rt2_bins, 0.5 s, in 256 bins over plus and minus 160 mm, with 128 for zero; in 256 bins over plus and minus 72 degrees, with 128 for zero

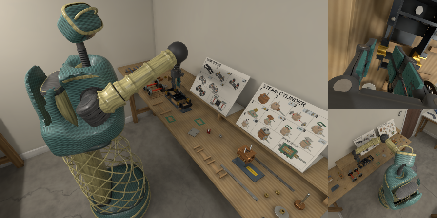R 652 345 116, 1 0 -100, -96 -28 -1, 36. Base. Camera 266 -975 883, 16 79 -60, 97 -22 -4

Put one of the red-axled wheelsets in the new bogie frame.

0 129 129 193 141 114 127 174 128 128 128
